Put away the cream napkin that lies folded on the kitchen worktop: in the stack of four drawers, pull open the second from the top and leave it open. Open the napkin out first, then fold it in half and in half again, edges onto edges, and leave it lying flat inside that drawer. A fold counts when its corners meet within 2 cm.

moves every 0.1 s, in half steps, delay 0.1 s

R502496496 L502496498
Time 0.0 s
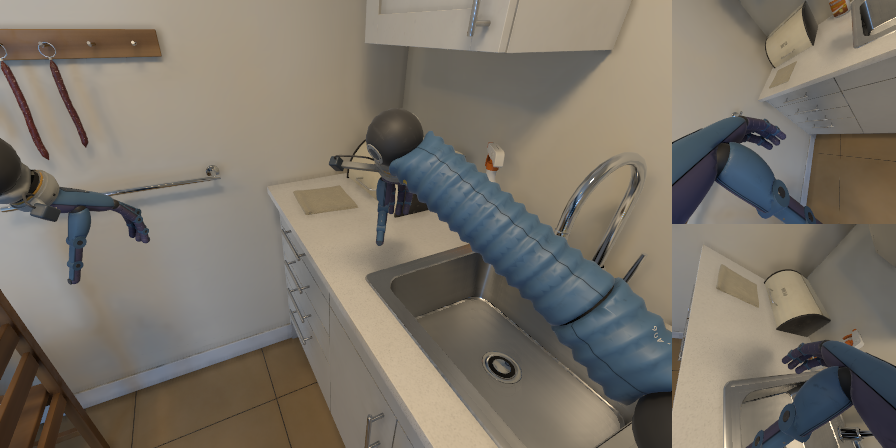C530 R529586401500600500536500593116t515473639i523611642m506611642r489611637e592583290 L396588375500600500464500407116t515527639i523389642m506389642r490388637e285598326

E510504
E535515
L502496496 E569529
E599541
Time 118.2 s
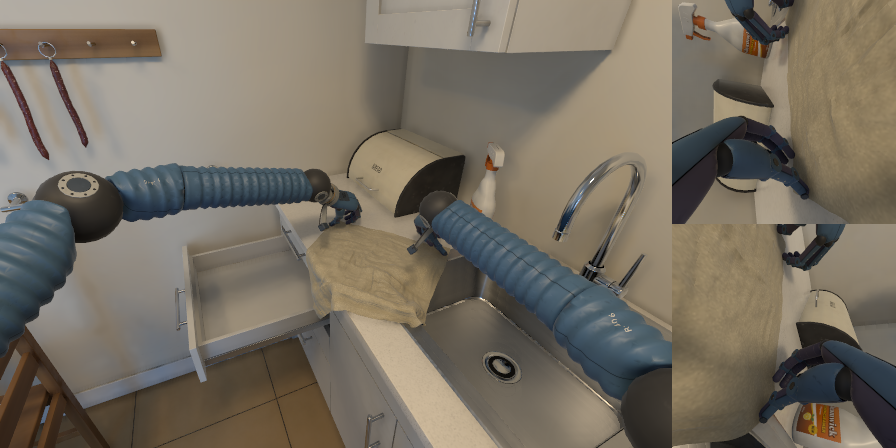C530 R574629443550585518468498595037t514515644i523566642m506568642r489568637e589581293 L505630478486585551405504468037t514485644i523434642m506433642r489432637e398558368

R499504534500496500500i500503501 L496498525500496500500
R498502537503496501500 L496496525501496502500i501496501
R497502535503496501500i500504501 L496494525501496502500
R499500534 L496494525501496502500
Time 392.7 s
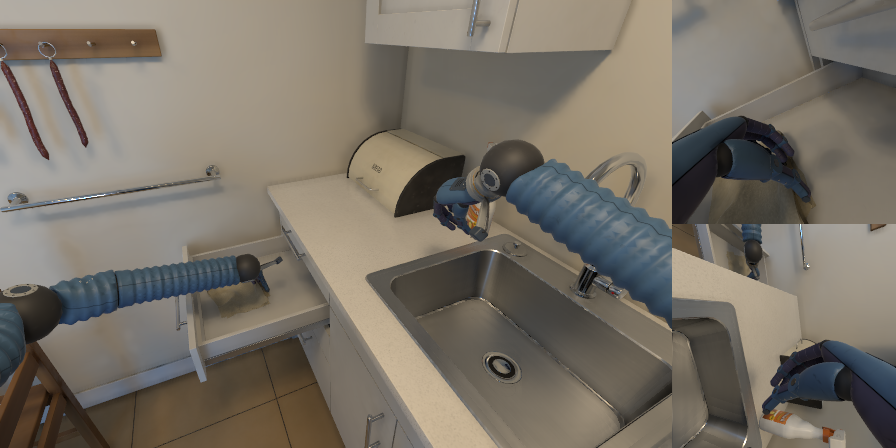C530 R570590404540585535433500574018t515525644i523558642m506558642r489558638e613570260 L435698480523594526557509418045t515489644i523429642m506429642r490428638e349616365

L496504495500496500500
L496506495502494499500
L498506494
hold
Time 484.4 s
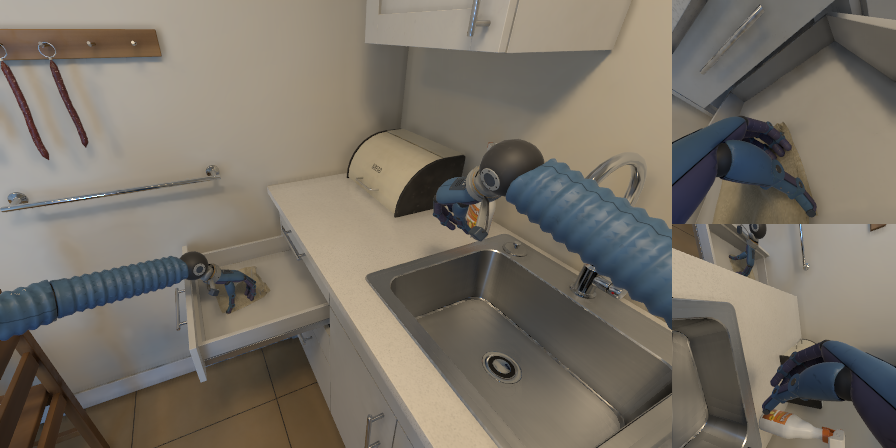C530 R570589404540585535433500574018t515525644i523558642m506558642r489558638e613570260 L418702461509600496431503428071t515503642i523417642m506417642r489416638e323617354

Lt500489503i500506500m500504500
L499502498502502499500r500504500
L499502498502504499500t500492502m500503500r500503500
L497504499500506500500t500495501m500502500r500503500
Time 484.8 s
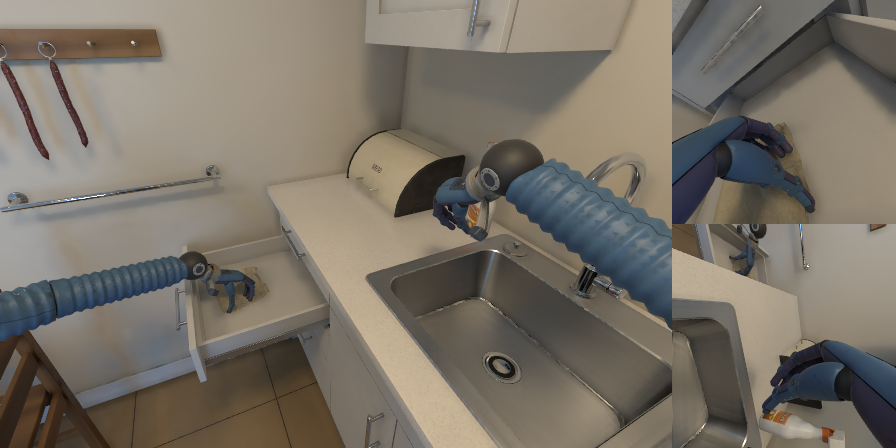C530 R570589404540585535433500574018t515525644i523558642m506558642r489558638e613570260 L418702461509600497431504428062t515499644i523423642m506420642r489422638e323617354

L496504501500510500500t500496501r500503500
L496504501502514499500t500498500
L494502502502516499500r500502500
L492502503501514497500
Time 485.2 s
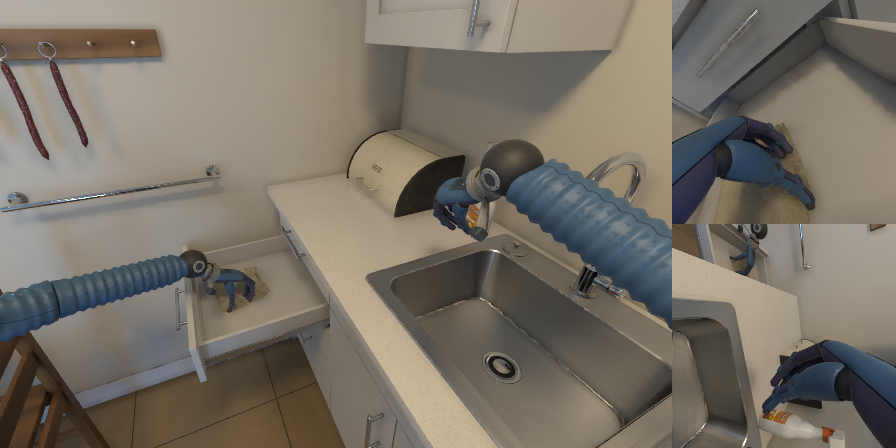C530 R570590404540585535433500574018t515525644i523558642m506558642r489558638e613570260 L418702461508600496426503433060t516497644i523423642m506422642r489425638e324618354

L494504500499514498500m500501500r500502500
L494502502500514500500
L496502501502516499500
L496502501502516499500
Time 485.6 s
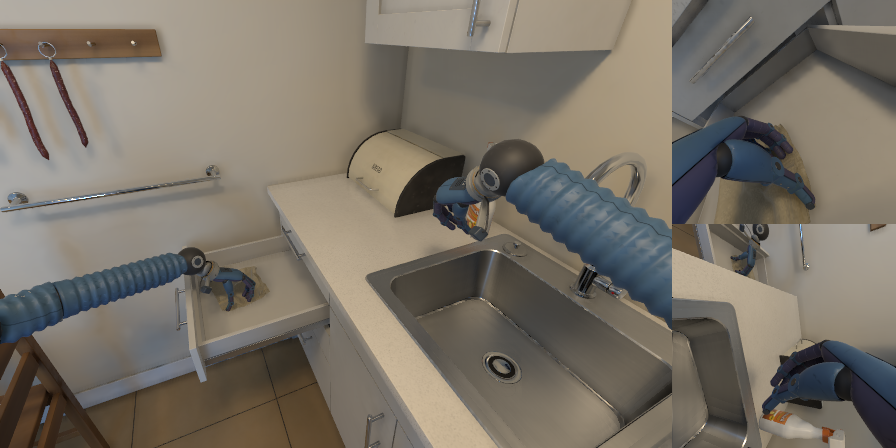C530 R570589404540585535433500574018t515525644i523558642m506558642r489558638e613570260 L417702462508600494419503441059t517497643i523423642m506422642r489428638e325620355

L494502502500514500500
L494502502500514500500t498499500e522510507
L494502502502514499500
L494502502502514499500
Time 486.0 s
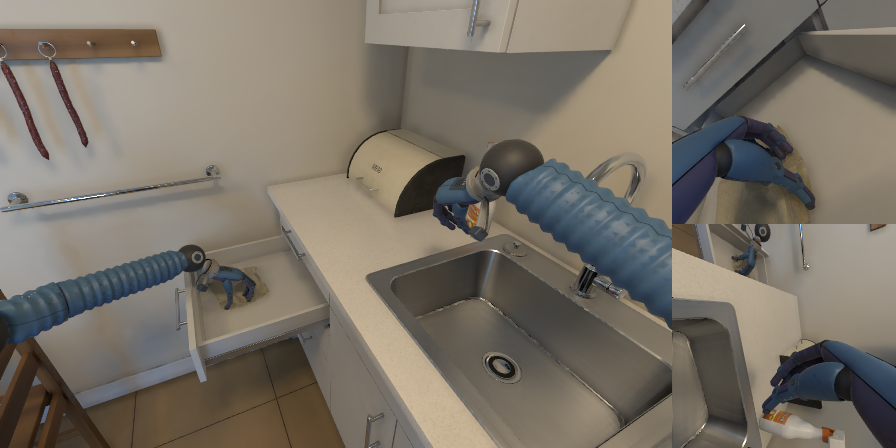C530 R570589404540585535433500574018t515525644i523558642m506558642r489558638e613570260 L416702463507600494414503450059t516497643i523423642m506422642r489428638e328622355

L496502501500514500500
L496502501500512500500
hold
hold
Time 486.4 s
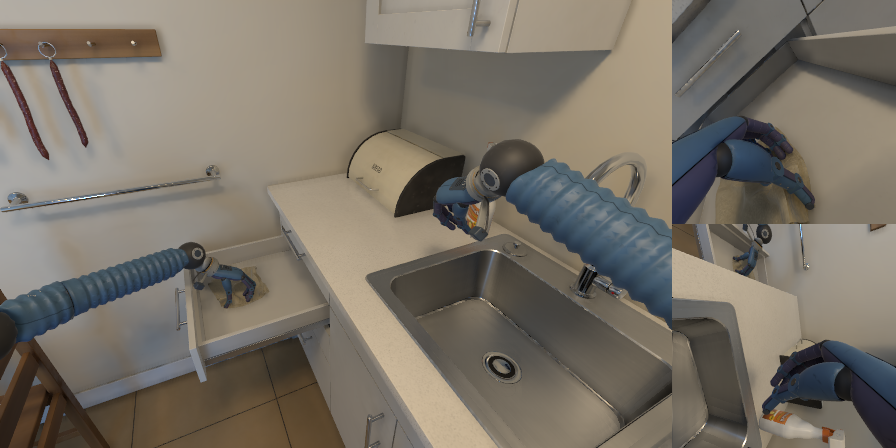C530 R570590404540585535433500574018t515525644i523558642m506558642r489558638e613570260 L415702463506600493409503458059t516497643i523423642m506423642r489428638e330623356

hold
L501502496500494500500
L502502495502488499500i500499500r500497500
L502502493502484499500i500498500m500499500r500494500
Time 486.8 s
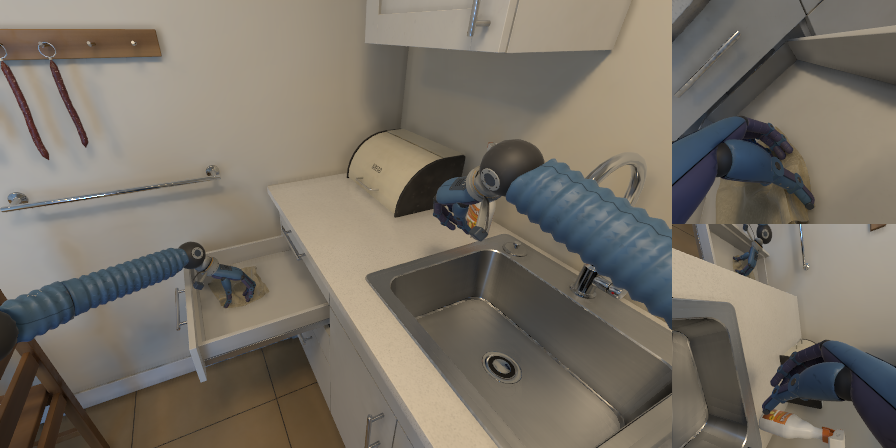C530 R570589404540585535433500574018t515525644i523558642m506558642r489558638e613570260 L415702463506600493410503457059t515497643i523423642m506423642r489428638e330623356

L502502493499484498500r500493500
L504502492499484498500m500498500
L506502492501484497500t502499500
L506502492502484499500m500499501
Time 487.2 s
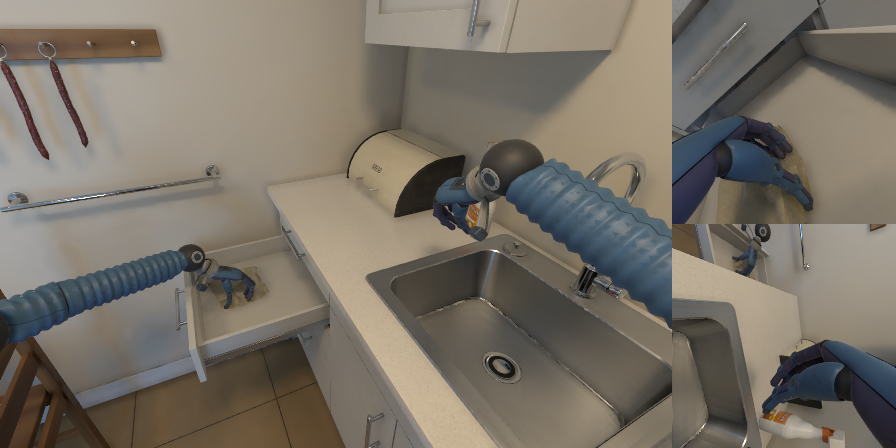C530 R570589404540585535433500574018t515525644i523558642m506558642r489558638e613570260 L416702463507600494415503447060t514497643i523422642m506422642r489421638e327622355

L504502492500486500500e501494502
L504502492500486500500
L502502495501486497500t502499500
L504502494501486497500
